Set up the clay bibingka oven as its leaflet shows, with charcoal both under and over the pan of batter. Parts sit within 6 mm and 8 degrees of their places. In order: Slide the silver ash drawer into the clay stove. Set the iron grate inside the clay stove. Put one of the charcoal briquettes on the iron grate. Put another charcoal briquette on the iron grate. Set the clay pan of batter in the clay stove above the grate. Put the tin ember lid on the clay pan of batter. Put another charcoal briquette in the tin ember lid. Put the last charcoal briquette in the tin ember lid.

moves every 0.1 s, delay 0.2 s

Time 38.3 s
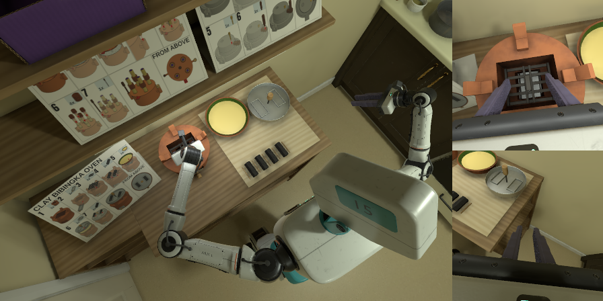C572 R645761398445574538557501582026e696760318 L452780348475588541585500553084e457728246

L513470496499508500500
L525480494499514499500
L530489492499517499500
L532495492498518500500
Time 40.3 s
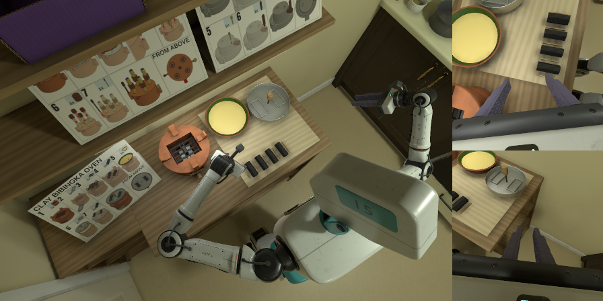C572 R645761398445574538557501582026e696760318 L515782330525592530576500435084e457729248

L522514492499515501500
L518511494500512500500
L513507495500508500500
L508505497499505500500
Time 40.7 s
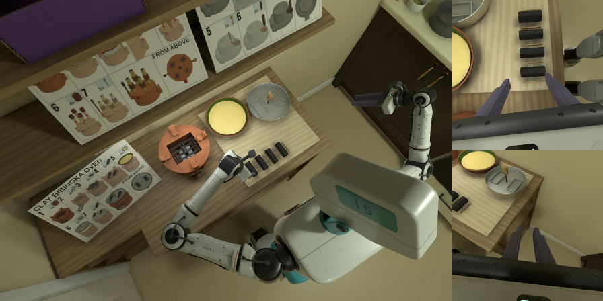C572 R645761398445574538557501582026e696760318 L525788327530593523559500419084e459733252

L504503499500503500500
L501501500500501500500
hold
hold
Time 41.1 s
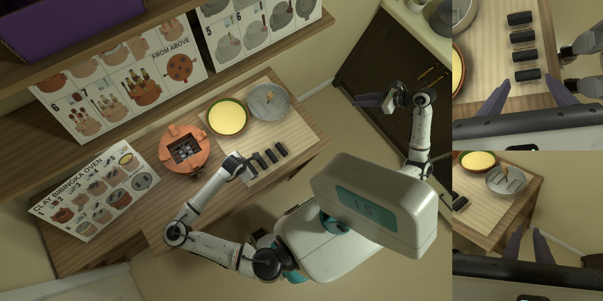C572 R645761398445574538557501582026e696760318 L527789326531593521555500416084e460734253

hold
hold
L499500500
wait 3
L502508501500500500512
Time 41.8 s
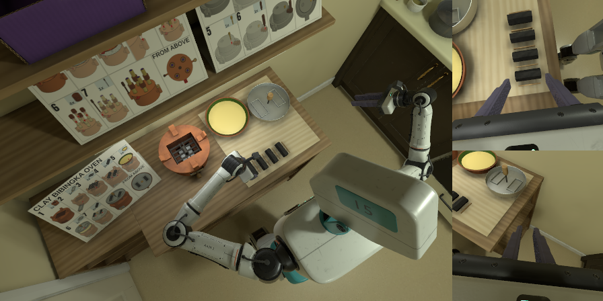C572 R645761398445574538557501582026e696760318 L527789326531593521555500416084e460733253

L505516503
L508520504
L508521504
L506518504
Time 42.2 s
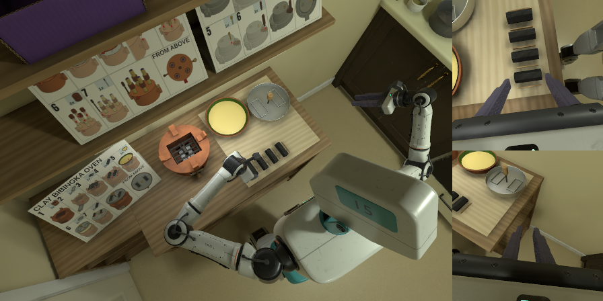C572 R645761398445574538557501582026e696760318 L529795328531593520555500416094e461736255

L504512502
L502505501
hold
L500500500
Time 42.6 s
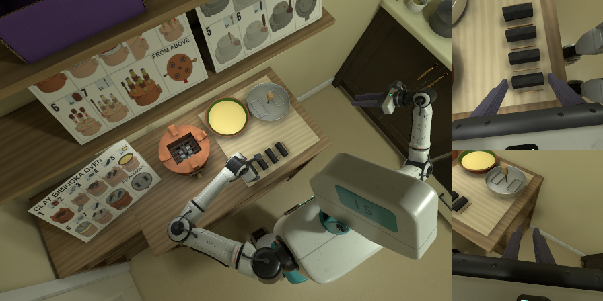C572 R645761398445574538557501582026e696760318 L531800329531593521555500416096e462739256

hold
L500500500500499500460
L500500500500500500460
L500500500500500500460
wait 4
L500500500500500500460
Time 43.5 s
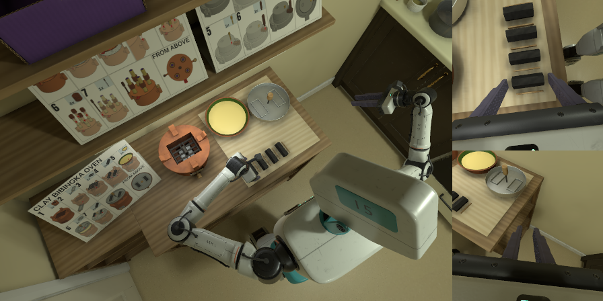C572 R645761398445574538557501582026e696760318 L531800329531593521555500417096e462739256

L500500500500500500490
L500500500500500500490
L500499500500500500490
L498490500
L494479501
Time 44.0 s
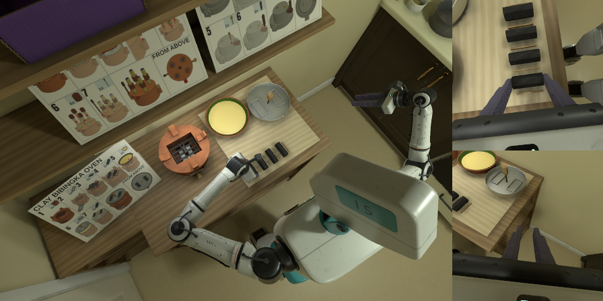C572 R645761398445574538557501582026e696760318 L531800329531593521555500417074e462739256

L481471504
L468467506
L460466507500501500500
L458467508
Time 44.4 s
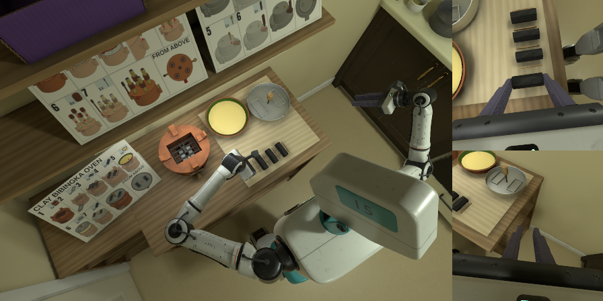C572 R645761398445574538557501582026e696760318 L522788330531593521555500417074e460733254

L457468508499501500500
L456469508
L455471510
L454475512
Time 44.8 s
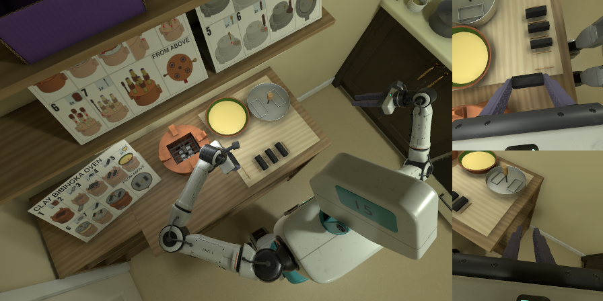C572 R645761398445574538557501582026e696760318 L503774333532593520554499416074e458727250

L452482514
L451490518
L452496521501500501500
L454501522
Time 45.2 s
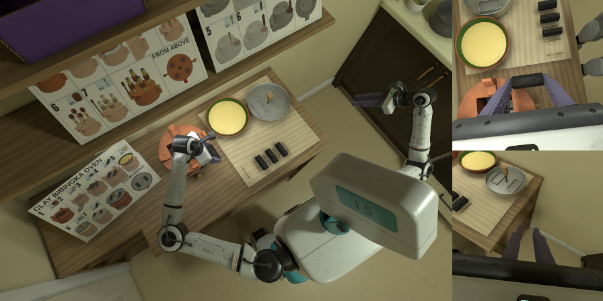C572 R645761398445574538557501582026e696760318 L482765339533593519554499416074e458723254

L460504522
L468506520
L479506516
L487504510
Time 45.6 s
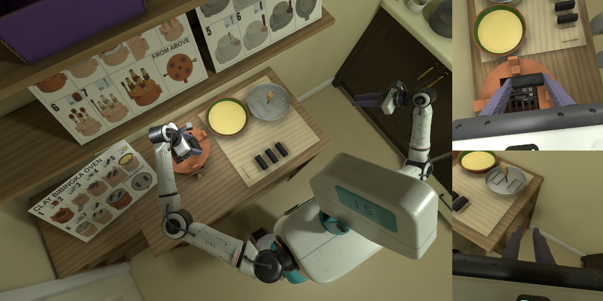C572 R645761398445574538557500582026e696760318 L464766348533592520554499416074e462720264

L493503505
hold
hold
hold
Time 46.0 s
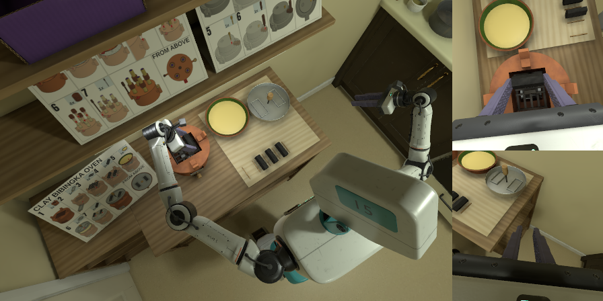C572 R645761398445574538557501582026e696760318 L460768351532593520554500416074e464720268

L500508500
L500516500
L500520500
L501521500
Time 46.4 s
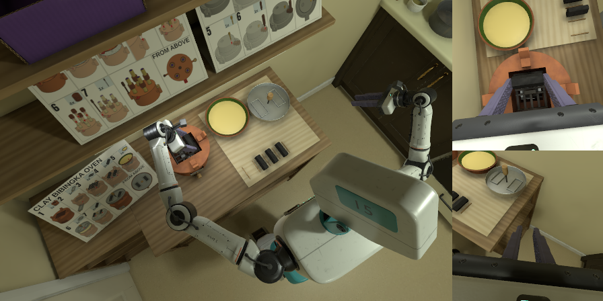C572 R645761398445574538557501582026e696760318 L460771351532593520554500416074e464721267

L501523500
L500522501
L500517501
L500512500
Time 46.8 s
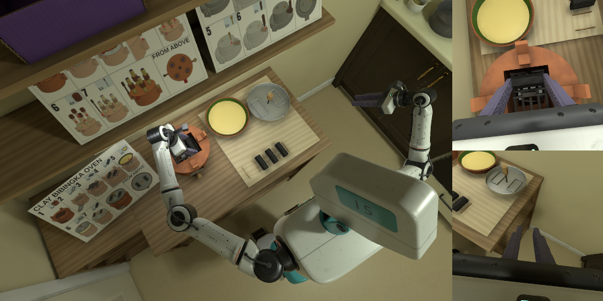C572 R645761398445574538557501582026e696760318 L460781351532593520554500416074e464726267

L500506500
hold
L500501500
hold
L500501500500500500510
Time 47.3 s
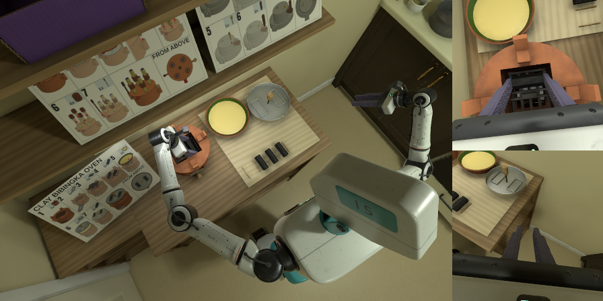C572 R645761398445574538557501582026e696760318 L460784351532593520554500416074e464727267

L500501500500500500505
hold
hold
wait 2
L500498500
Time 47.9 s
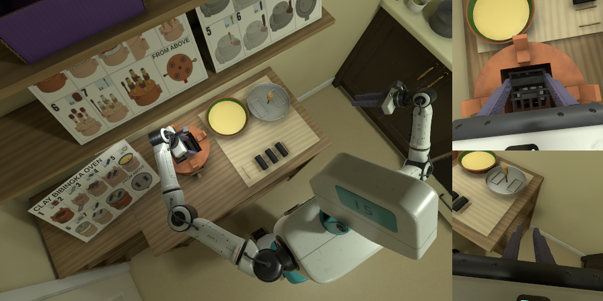C572 R645761398445574538557501582026e696760318 L461784351532593520554500416079e464728267

L500490500
L500480500
L501470500
L506465498
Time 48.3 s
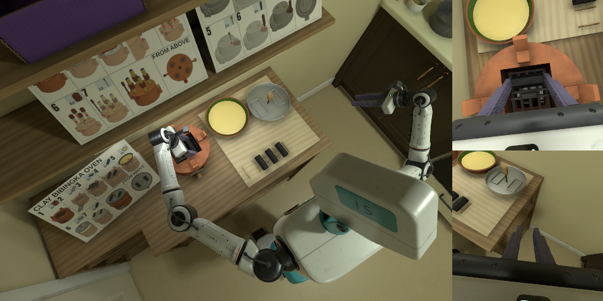C572 R645761398445574537557501582026e696760318 L461783351532593520554500416079e464727267

L521469492499500501500
L536477486e490493481
L544486482499500501500e490496480
L547495481498500501500
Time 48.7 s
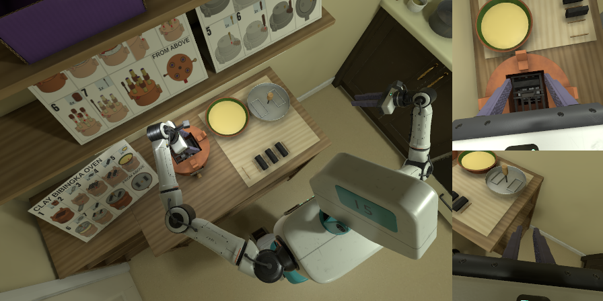C572 R645761398445574537557501582026e696760318 L467768349530593520554500416079e461721262

L548505482
L548513482499500500500
L547517482499500501500
L546519482498500501500
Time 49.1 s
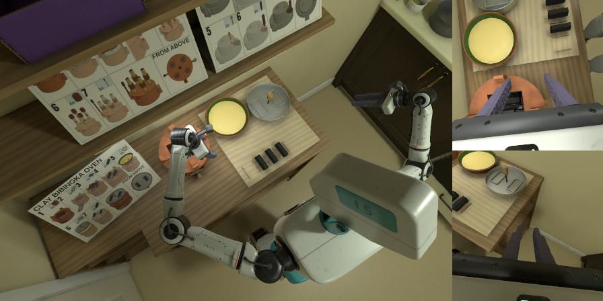C572 R645761398445574537557501582026e696760318 L485766342528594519554500416079e459721257

L545520483
L545519483499500500500
L546519485499500501500
L547519488499500501500
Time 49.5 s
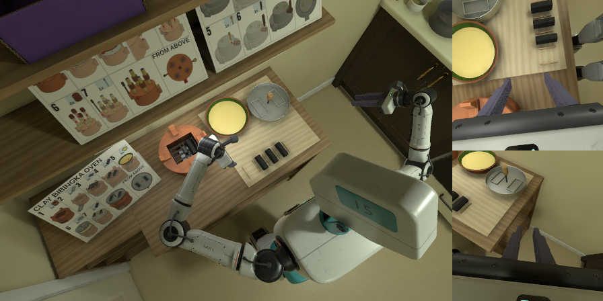C572 R645761398445574537557501582026e696760318 L508775334526595517555500416079e459726255

L546519497499500501500
L543518505498500501500
L536515510
L528512511
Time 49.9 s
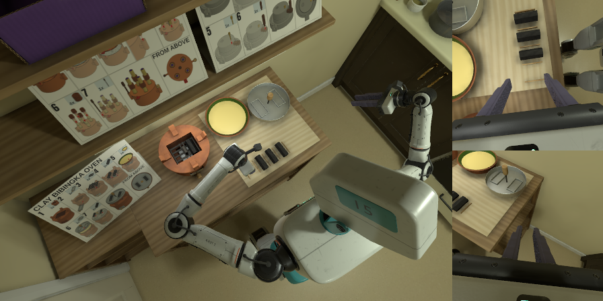C572 R645761398445574538557500582026e696760318 L529784331523596516555500417079e464730266

L520509509500500500500
L513505506
L506502503
hold
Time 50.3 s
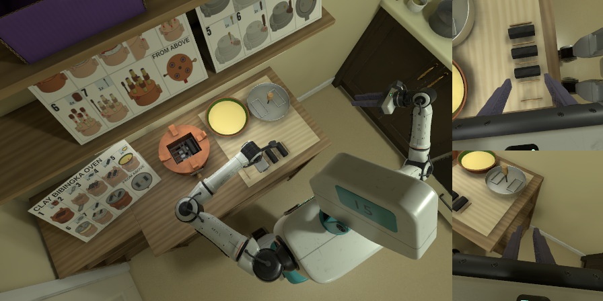C572 R645761398445574538557500582026e696760318 L539788335523596515555500417079e469732274

hold
L501508501500500500517
L504516502
L505521504
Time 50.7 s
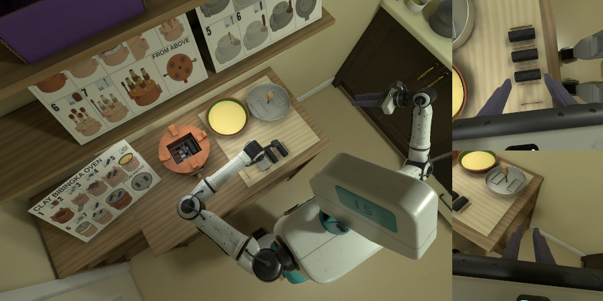C572 R645761398445574538557501582026e696760318 L541789336523596515555500417079e471733275

L505522504e504507502
L505518502
L503511502501499500500
L501506501
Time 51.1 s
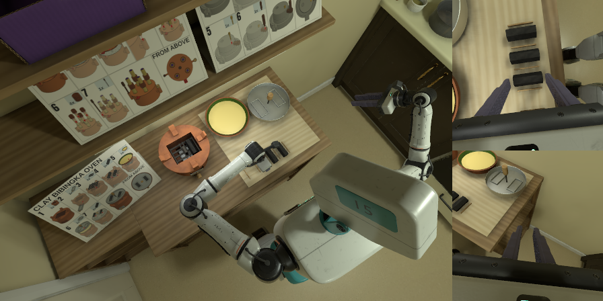C572 R645761398445574538557501582026e696760318 L543799337523596514555499417096e473736276

hold
hold
L500500500500500500460
L500500500500500500460
L500500500500500500460
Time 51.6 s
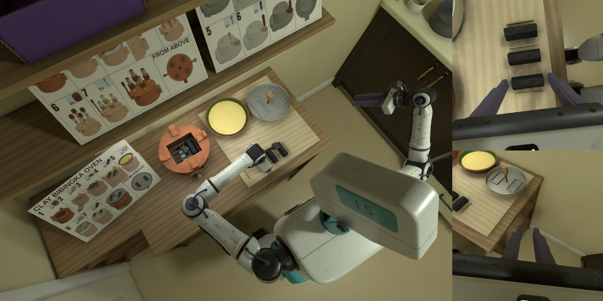C572 R645761398445574537557501582026e696760318 L544801337523596515556500417096e473737276

hold
hold
L500500500500500500460
L500500500500500500490
L500500500500500500490
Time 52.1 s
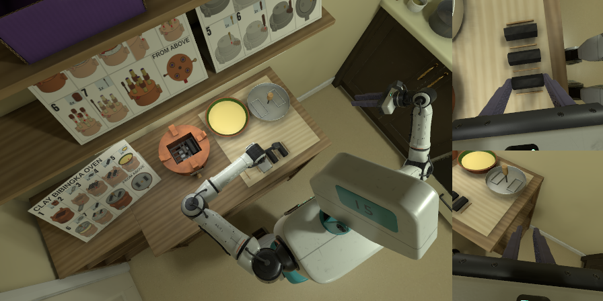C572 R645761398445574538557501582026e696760318 L544801337523596515556500417074e473737276

L500498500500500500490
L498490501
L494480501
L480474500500501500500
L466472500
L458472500
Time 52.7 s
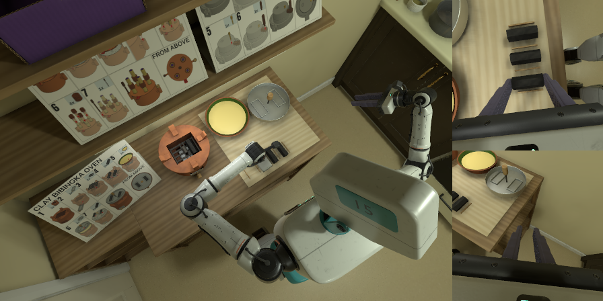C572 R645761398445574538557501582026e696760318 L543796338523596515556500417074e472735276

L454473501
L454474501
L454474501500501500500
L453474501
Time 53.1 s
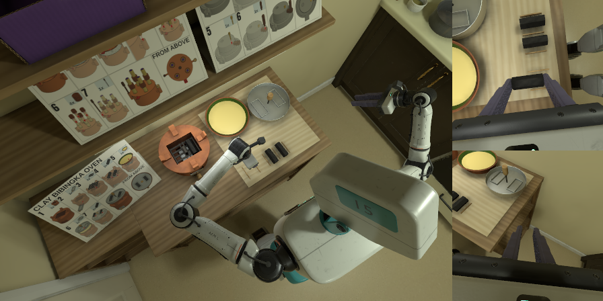C572 R645761398445574538557501582026e696760318 L525784337523596516555500417074e465728267

L453475501
L453478503
L451481506499501501500
L450487509
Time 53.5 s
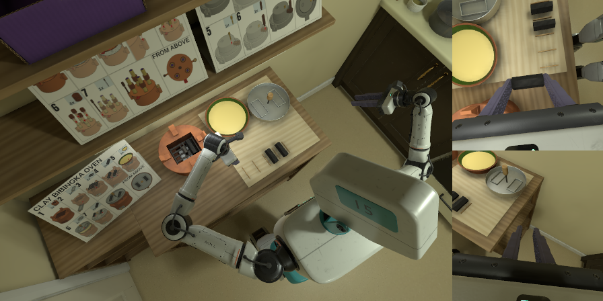C572 R645761398445574538557501582026e696760318 L501771338524596515554500416074e460722258

L450492512
L449497513
L449500512
L449503508
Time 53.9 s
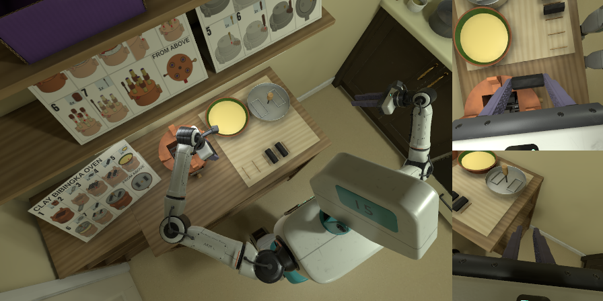C572 R645761398445574538557501582026e696760318 L479766341524596514553499415074e460719260

L450504504
L456504500
L465504498
L475504497
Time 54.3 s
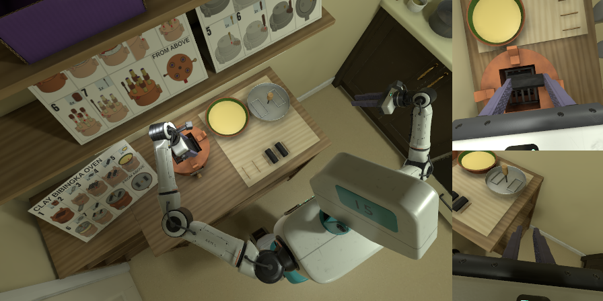C572 R645761398445574538557501582026e696760318 L459766344524596514553499415074e462718263

L485503498
L493501499
hold
hold
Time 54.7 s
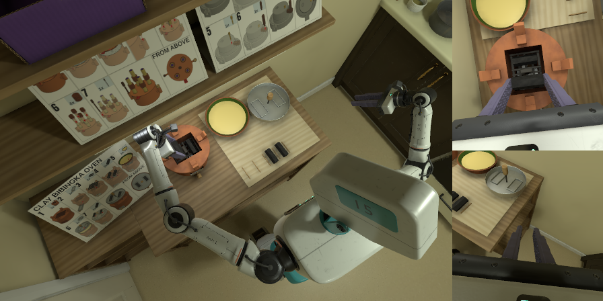C572 R645761398445574538557501582026e696760318 L447768342524596514554499416074e463717266

L499508501
L499516501
L500520500501499500500
L500522499
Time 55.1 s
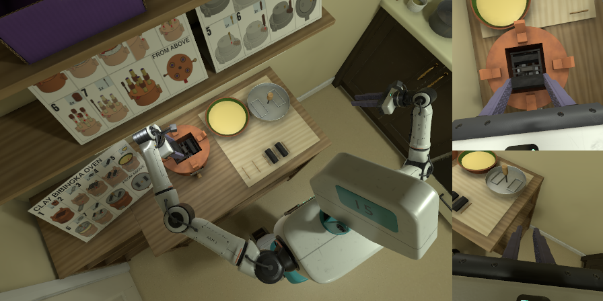C572 R645761398445574538557501582026e696760318 L447770343523596514554500416074e463718266

L500522500
L500521500
L500518500
L499512500
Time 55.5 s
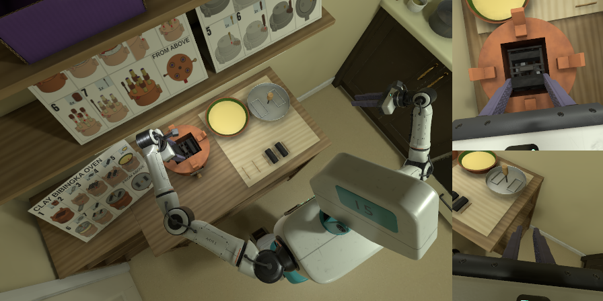C572 R645761398445574538557501582026e696760318 L447780343523596515554500416074e462723264

L500506500
L500502500
hold
hold
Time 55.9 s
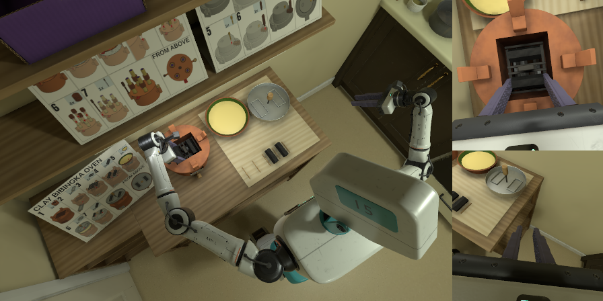C572 R645761398445574538557501582026e696760318 L447785343523596515554500416074e462725264

L500500500500500500510
L500500500500500500505
hold
hold
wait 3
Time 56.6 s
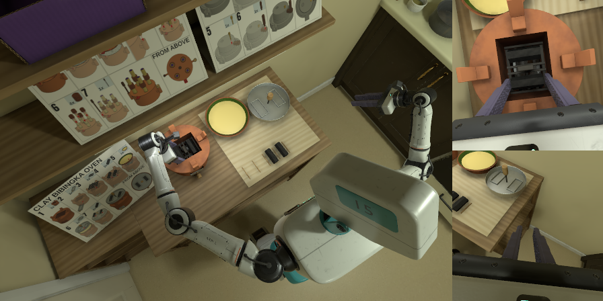C572 R645761398445574538557501582026e696760318 L447785342523596515554500416079e463725264

hold
R499500501 L500495500
R498501502499500500500 L500485500
R496502503498501500500 L501474500
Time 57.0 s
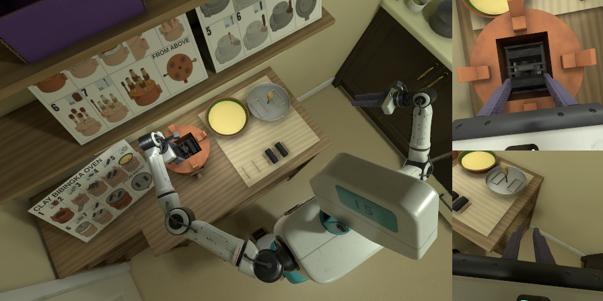C572 R645761398445574537557501582026e696760318 L447784342523596515554500416079e462725264

R495502505497502500500 L502465500
R493503507497502500500 L514467500
R491503508496501501500 L534477501500499500500
R489504509495502501500 L547487499499496499500
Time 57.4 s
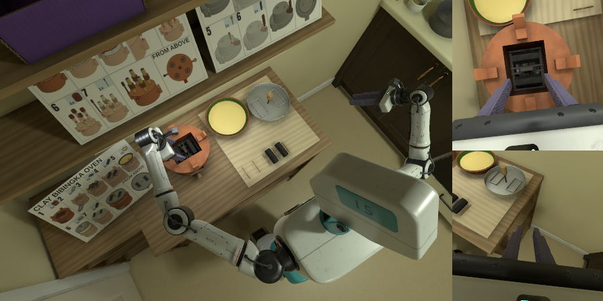C572 R643762400446576536558503581026e696758319 L448772343523596516554501416079e462720264

R488505510495503501500 L551492497497490497500
R486505511494502501500 L548496496496486496500
R485505512494502501500 L542499496496484495500
R486505513494503501500 L537501498496483494500e498499495
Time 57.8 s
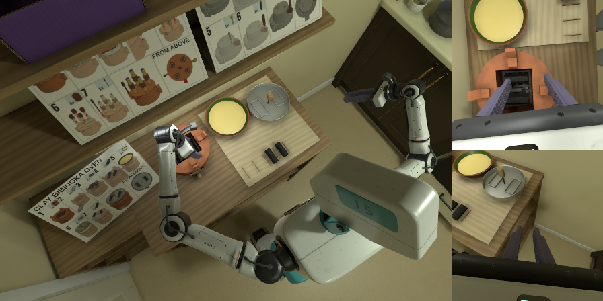C572 R637765405446578530561512579026e697752326 L471766342523596516565497424079e460719259

R486505512494503502500 L534501502497483494500
R486505512495503502500 L532501507497483494500
R485505512495503502500 L532503511497483493500
R485505512494503502500 L531504515498483494500
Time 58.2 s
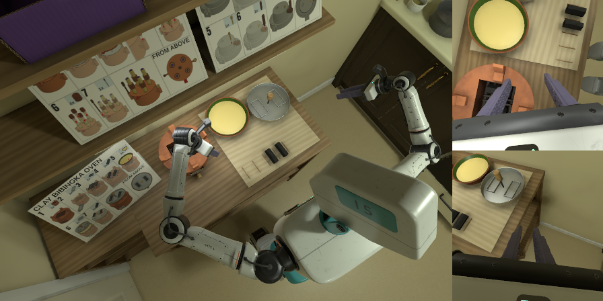C572 R630767410445580525564520574026e697744332 L486766343526595517582488445079e460720259

R485505512494503502500 L529505518498482494500
R486505513495503502500 L529505520499483494500
R485505513495503503500 L529505521500483494500
R485505512494503503500 L528504521500483494500
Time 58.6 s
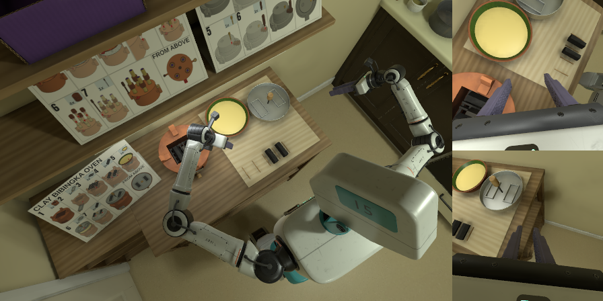C572 R624769416445581520566529569026e694737339 L499768351529593522592478469079e462721264

R485505512494502502500 L528504521500483494500
R485505513495502502500 L528505521501482494500
R485505512495503503500 L528505521501482494500
R485505512494503503500 L528504520502483494500
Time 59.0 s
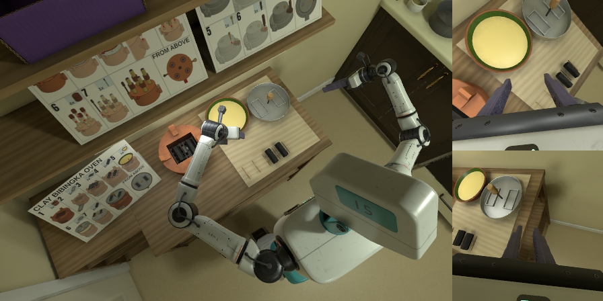C572 R618771420442580514567537564026e687741345 L510770359531591529595471491079e465723269

R485505512494503503500 L528504521502483494500
R485504512495503503500 L528504522502483494500
R487504511496503502500 L528504521503483494500
R488504510496502502500 L527505521504483495500
